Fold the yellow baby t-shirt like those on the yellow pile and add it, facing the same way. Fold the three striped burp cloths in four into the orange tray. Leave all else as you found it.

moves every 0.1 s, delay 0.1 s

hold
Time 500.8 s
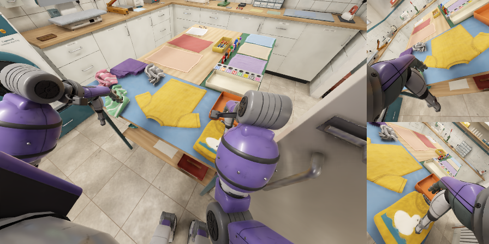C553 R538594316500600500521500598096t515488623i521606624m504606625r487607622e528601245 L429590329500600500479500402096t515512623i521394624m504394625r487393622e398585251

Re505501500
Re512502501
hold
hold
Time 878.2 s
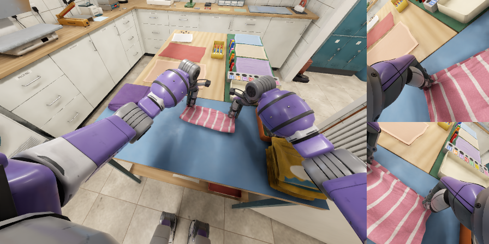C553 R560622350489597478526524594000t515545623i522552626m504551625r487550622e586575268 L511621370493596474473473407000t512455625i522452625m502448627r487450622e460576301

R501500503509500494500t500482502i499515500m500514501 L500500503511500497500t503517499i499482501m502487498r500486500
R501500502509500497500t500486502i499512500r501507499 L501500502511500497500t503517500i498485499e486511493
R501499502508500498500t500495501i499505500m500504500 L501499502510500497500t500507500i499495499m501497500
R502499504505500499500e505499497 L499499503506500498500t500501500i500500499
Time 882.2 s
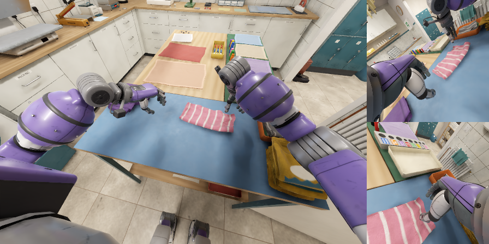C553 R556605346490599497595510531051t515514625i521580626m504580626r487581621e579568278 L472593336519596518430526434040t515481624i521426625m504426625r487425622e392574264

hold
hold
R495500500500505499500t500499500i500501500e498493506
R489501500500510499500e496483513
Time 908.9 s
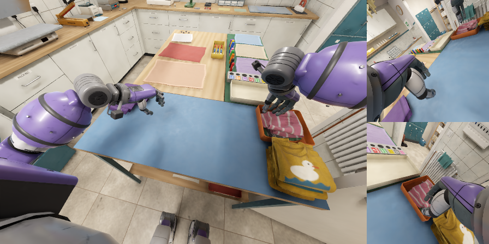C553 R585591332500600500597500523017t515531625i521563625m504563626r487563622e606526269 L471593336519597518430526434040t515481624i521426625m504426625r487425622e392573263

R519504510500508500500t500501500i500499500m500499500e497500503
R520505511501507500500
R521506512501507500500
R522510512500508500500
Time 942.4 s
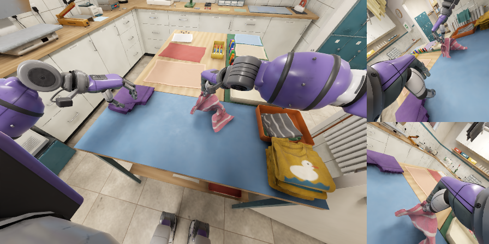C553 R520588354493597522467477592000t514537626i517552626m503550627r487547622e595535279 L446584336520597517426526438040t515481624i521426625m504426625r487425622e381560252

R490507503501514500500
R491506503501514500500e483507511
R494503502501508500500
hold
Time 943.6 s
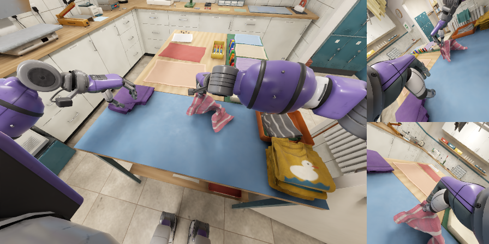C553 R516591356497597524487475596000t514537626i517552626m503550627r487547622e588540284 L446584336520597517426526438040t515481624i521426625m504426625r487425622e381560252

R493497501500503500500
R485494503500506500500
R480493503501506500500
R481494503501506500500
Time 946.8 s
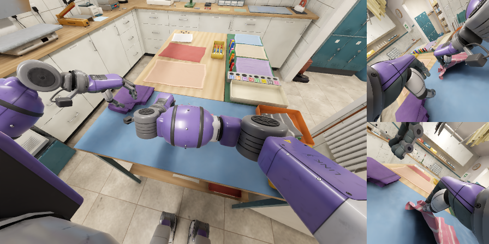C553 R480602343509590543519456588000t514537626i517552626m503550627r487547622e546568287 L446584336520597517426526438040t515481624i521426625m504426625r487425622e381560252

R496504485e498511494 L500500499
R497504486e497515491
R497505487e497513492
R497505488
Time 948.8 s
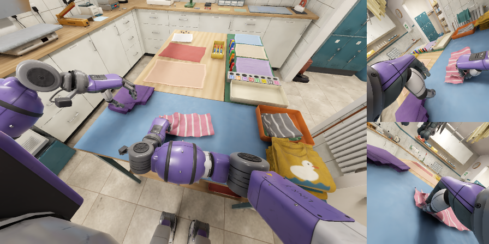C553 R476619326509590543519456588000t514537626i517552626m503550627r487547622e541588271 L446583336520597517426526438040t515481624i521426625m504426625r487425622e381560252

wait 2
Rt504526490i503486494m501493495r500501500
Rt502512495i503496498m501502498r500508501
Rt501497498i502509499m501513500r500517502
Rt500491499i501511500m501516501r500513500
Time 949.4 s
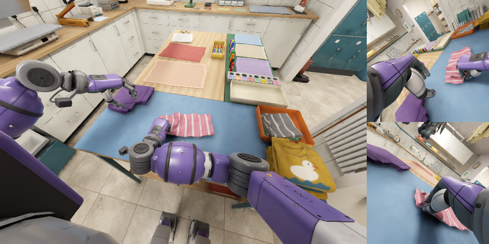C553 R475619325509590543519456588000t515538625i520553626m503552626r487552622e541588271 L445583336520597517426526438040t515481624i521426625m504426625r487425622e381560252

Rt500489499i502515499m501513499r501508499
Rt500492500i501508500m500506499r500505499
Rt500497500i500503500m500501499
Ri500499500m500499500
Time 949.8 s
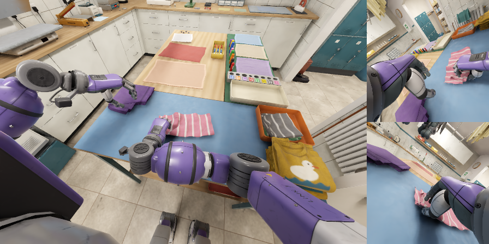C553 R475619325509590543519456588023t515528624i521567625m504566625r487564622e541588271 L445583336520597517426526438040t515481624i521426625m504426625r487425622e381560252

Rr500501500
Rt500501500
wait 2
R500500498499500500500
R499499496498500500500
R499499495498500501500
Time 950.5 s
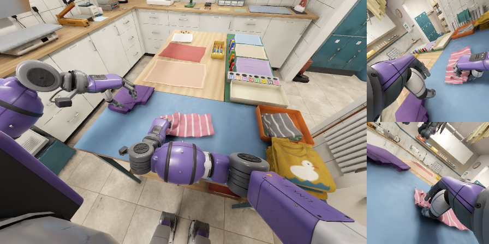C553 R475619325509590542519457588022t515528624i521565625m504565625r487566622e541588271 L445583336520597517426526438040t515481624i521426625m504426625r487425622e381560252

R499498495497500501500
R500497495497500501500
R499496497497500501500
R500495499496501500500
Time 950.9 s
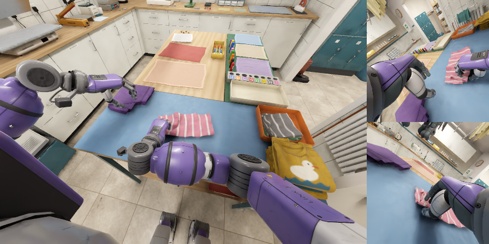C553 R475618323508592539519461590022t515528624i521565625m504565625r487566622e541588270 L445583336520597517426526438040t515481624i521426625m504426625r487425622e381560252

R500492500496501500500
R501488501497503501500
R502485501496504501500
R503483502496505501500e494493507
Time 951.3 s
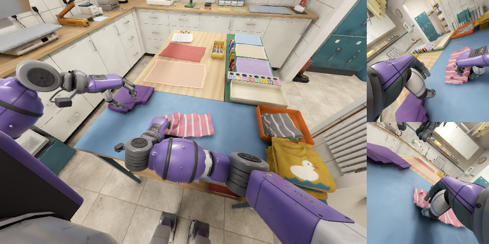C553 R475614323508594533522466591022t515528624i521565625m504565625r487566622e540587271 L445583336520597517426526438040t515481624i521426625m504426625r487425622e381560252

R503484502496506501500e494490509
R503488502497505501500e495492507
Re497496503
R500499500500501500500
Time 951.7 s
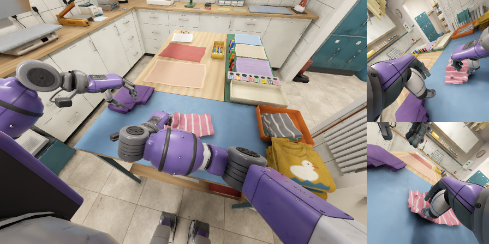C553 R477609323509596528529471591022t515528624i521565625m504565625r487566622e538584274 L446583336520597517426526438040t515481624i521426625m504426625r487425622e381560252

hold
hold
Re502496505
Re504488512
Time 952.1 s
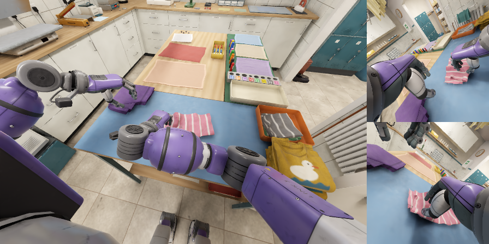C553 R477608323509596528530471591022t515528624i521565625m504565625r487566622e538584274 L446584336520597517426526438040t515481624i521426625m504426625r487425622e381560252

R500500500e505481517
Re505479518
R502498501499504500500t500494500i500506500m500506500r500506500e501483514 L498500500
R505493503497509501500t500488500i500511500m500511500r500511500e496478515 L495499501500501499500
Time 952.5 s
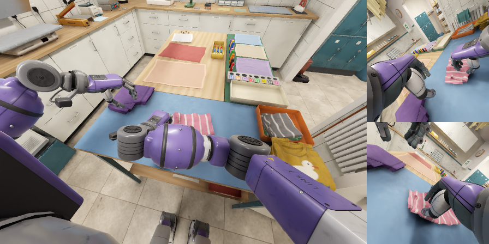C553 R477608323509596528530470591022t515528624i521566625m504565625r487566622e539576281 L445583336520597517426526438040t515481624i521426625m504426625r487425622e381560252

R505489505497513502500t500485500i500514500m500514500r500514500e493453527 L493498501
R508489507497515501500m500510500e492440530 L493498500
R511489507497516501500e492450521 L493499500500501500500
R511489506496516502500e493464512 L493498500
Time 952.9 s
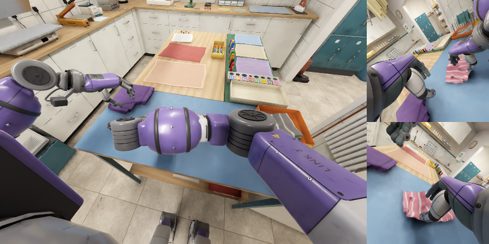C553 R480604325512597523547474584051t515514624i521580625m504580625r487580622e536556291 L443583336521596517426527439040t515481624i521426625m504426625r487425622e381561251

R509491505496515502500e493472508 L493498500501501499500
R509492506497515502500e493477505 L493497501
R508494506497515502500e494482504 L493498501
R509494506497515502500e495485503 L493497501500501500500
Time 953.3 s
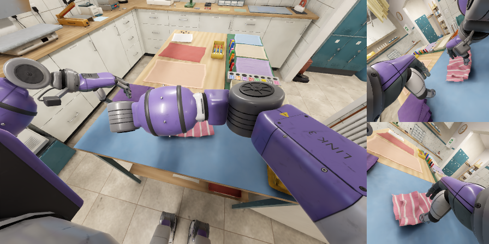C553 R483601327513598516564479574053t515513624i521580625m504581625r487581622e534548294 L440582336522596518425528440040t515481624i521426625m504426625r487425622e382562250

R510497506498515502500e497489502 L493499500
R510497506498514502500e497490501 L493497500501501499500
R509499505498514502500e498492500 L493498500
R510498505498515503500e498493500 L493498501500501499500
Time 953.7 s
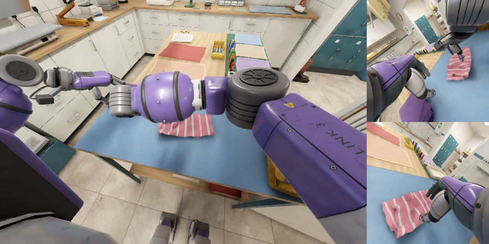C553 R487599329513599510579484559053t515513624i521580625m504581625r487581622e533542295 L437581336523596518425529441040t515481624i521426625m504426625r487425622e382562250

R510498505499515503500e499494501 L493498501
R510499506499514502500e499495501 L493498500500501500500
R510500505499514502500e499497501 L493499500500501500500
R510498505499514502500e500496500 L493497501501501500500
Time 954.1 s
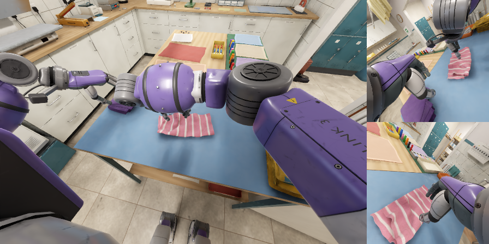C553 R492599332511599505592488538053t515513624i521580625m504581625r487581622e532539295 L434580336524596517424529442040t515481624i521426625m504426625r487425622e382563249

R511499505499514503500e501496500 L493498501501501500500
R511499506499515503500e501497500 L493498500
R511500505499514502500e501498501 L493498500500501499500
R511500504500514502500e501499501 L493498500
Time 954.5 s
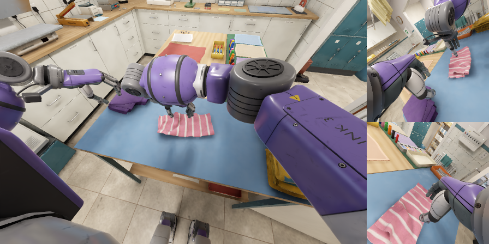C553 R496599334508600502598492520053t515513624i521580625m504581625r487581622e532538295 L431579337524595518423530443040t515481624i521426625m504426625r487425622e382563249

R508499504500511502500e502499500 L495498500
R504499502e500499500 L498499500
R501501500500501500500 L499501500500500500500
hold
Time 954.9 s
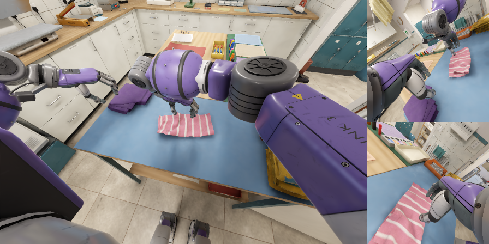C553 R499598335505600500600495505053t515513624i521580625m504581625r487581622e533538295 L429579337525595518423531444040t515481624i521426625m504426625r487425622e382563249

hold
R502510501500501501500
R504519503
R505522503500501501500e502519498
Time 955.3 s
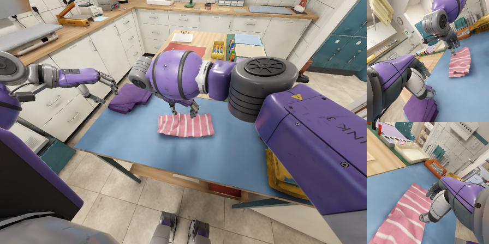C553 R500601335504600500600496504053t515513624i521580625m504581625r487581622e533540295 L429579337525595518423531444040t515481624i521426625m504426625r487425622e382564249

R504520502500501501500
R504520502500502501500
R503518502
R502516501e500516496
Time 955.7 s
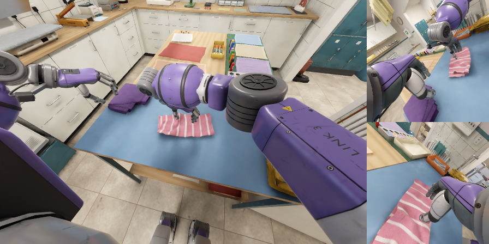C553 R501610336503600500600497502053t515513624i521580625m504581625r487581622e533546294 L429578337525595518423531444040t515481624i521426625m504426625r487425622e382563249

R502515501500500501500
R502515501
R501514501
R500513500
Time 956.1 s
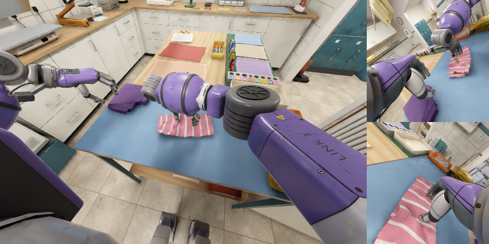C553 R502615337502600500600498502053t515513624i521580625m504581625r487581622e533551293 L429578337525595518423531444040t515481624i521426625m504426625r487425622e382563249

R500512500
R500510500e497510496
R501509500e497510496
R501508500e497507497
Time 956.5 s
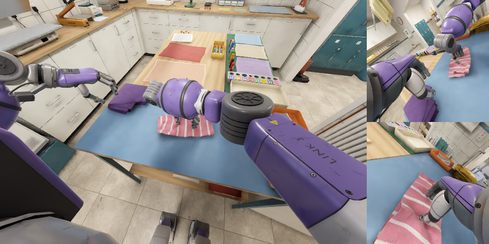C553 R502621337502600500600498502053t515513624i521580625m504581625r487581622e531555291 L429578337525595518423531444040t515481624i521426625m504426625r487425622e382563249

R500505500
R500504500
R500504500
hold
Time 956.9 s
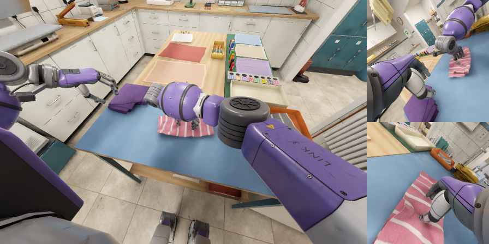C553 R502623337502600500600498502052t515513624i521580625m504581625r487581622e531556291 L429579337525595518423531444040t515481624i521426625m504426625r487425622e382564249

L500500501
hold
Rt501499500
Rt501504500i500497500m500497500r500497500
Rt500506500i500495500m500495500r500495500
Rt500505500r500495500
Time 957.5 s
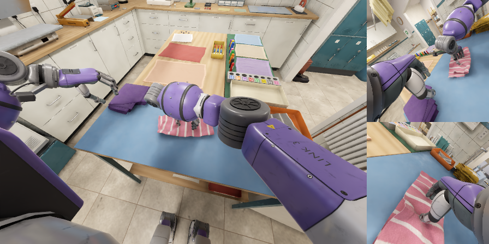C553 R502623337502600500600498502049t515514624i521578625m504579625r487579622e531556291 L429579337525595518423531444040t515481624i521426625m504426625r487425622e382563249

Ri500495500m500495500r500495500
Rt500505500i500495500m500495500r500494500
Rm500495500r500494500
Ri500496500m500495500r500494500
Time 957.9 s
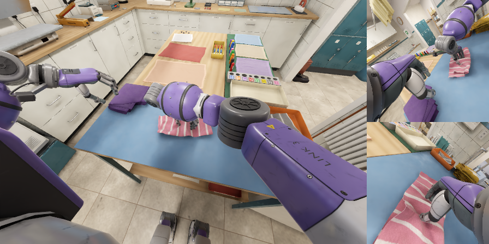C553 R502623337501600500600499502042t514515624i521572625m504573625r487571622e531556291 L429579337525595518423531444040t515481624i521426625m504426625r487425622e382563249

Rt501505500i500495500m500495500r500494500
Rt501505500m500495500r500494500
Rt501506500i500495500m500495500r500494500
Ri500495500m500495500r500494500
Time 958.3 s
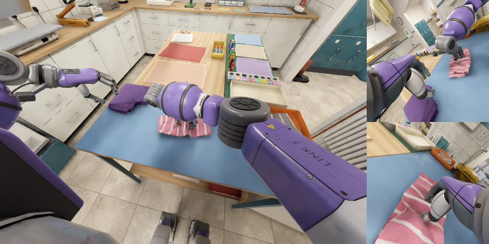C553 R502623337501600500600499502036t515516624i521568625m504568625r487565622e531556291 L429579337525595518423531444040t515481624i521426625m504426625r487425622e382563249

Rt500506500i500495500m500495500r500494500
Rt500507500i500495500m500495500r500494500
Ri500495500m500495500r500494500
Rt501508500i500495500m500495500r500494500
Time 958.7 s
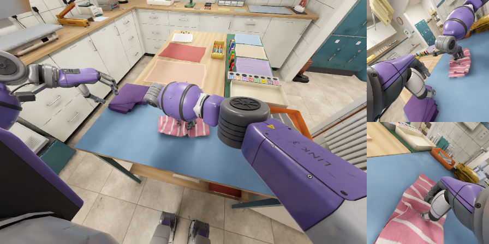C553 R502623337501600500600499502028t514519625i521562625m504562625r487558622e531556291 L429579337525595518423531444040t515481624i521426625m504426625r487425622e382563249

Rt501508500i500495500m500495500r500494500
Rt501504500i500495500m500495500r500494499
Ri500494500m500494500r500494499
Ri500494500m500494500
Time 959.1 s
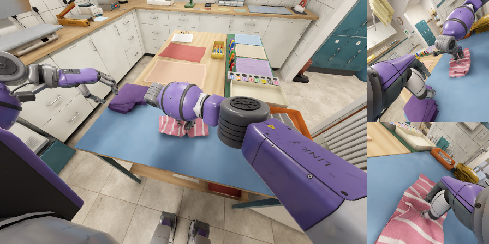C553 R502623337501600500600499502019t514521625i521556626m504555626r487549621e531556291 L429579337525595518423531444040t515481624i521426625m504426625r487425622e382563249

Ri500494499m500494499
Ri500493498m500494499
Rt501508499i500498499m500499499
Rt501518497i499494498m500498499
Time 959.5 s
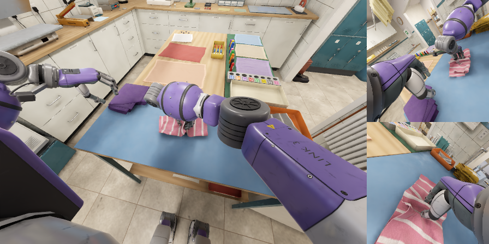C553 R502623337501600500600499502012t514521625i521549625m504549625r487547621e531556291 L429579337525595518423531444040t515481624i521426625m504426625r487425622e382563249

Rt502527493i499490496m500496497
Rt503530490i498487494m501494497
Ri498487494m501494497
hold
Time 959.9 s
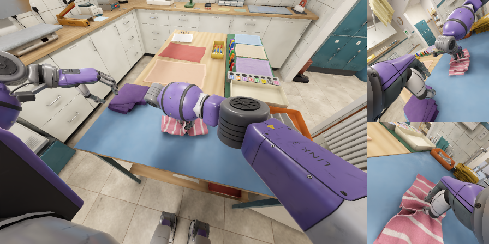C553 R502623337502600500600498502000t516532623i525546624m505548624r487547621e531556291 L429579337525595518423531444040t515481624i521426625m504426625r487425622e382563249

Rt502524491m500494497
Ri496487494m500493497
Rt503525491
Ri497486493
Ri499485493
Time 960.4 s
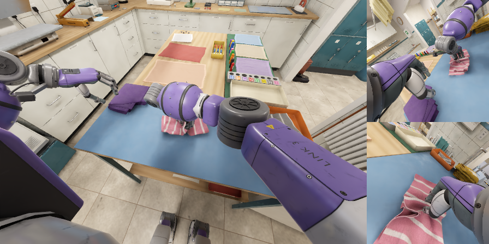C553 R502623337502600500600498502000t515533624i521548625m504547624r487547621e531556291 L429579337525595518423531444040t515481624i521426625m504426625r487425622e382563249

Ri499484493m501493497
hold
Rt503526491m500492497
hold
Rt503527490
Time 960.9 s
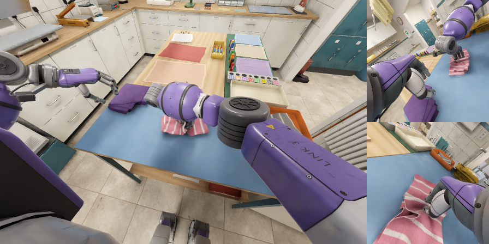C553 R502623337502600500600498502000t515532624i521547625m504546625r487547621e531556291 L429579337525595518423531444040t515481624i521426625m504426625r487425622e382563249

R500499499t503528490
R500494499
R501490500
R501487501t503528489
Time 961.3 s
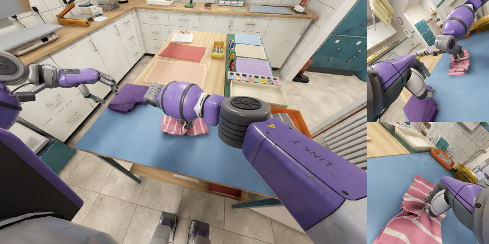C553 R502621337502600500600498502000t515532625i521547625m503546625r487547621e532555291 L429579337525595518423531444040t515481624i521426625m504426625r487425622e382563249

R501485501
R502485501
R502483501500501501500
R502482501
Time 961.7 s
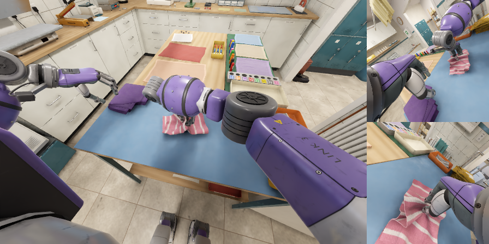C553 R503615337502600500600498502000t515533625i521547625m503546625r487547621e534553292 L429578337525595518423531444040t515481624i521426625m504426625r487425622e382563249

R503479501e508486505
R504478501e508481506
R505477502e507478506
R505476503500501500500e507477505
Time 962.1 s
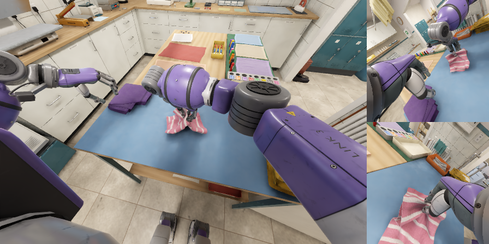C553 R504605338502600500600498501000t515533625i521547625m503546625r487547621e538545295 L429578337525595518423531444040t515481624i521426625m504426625r487425622e382563249

R506476503e507477504
R506477502499501501500e507479503
R507478503e507480502
R508480503500501500500e507482502
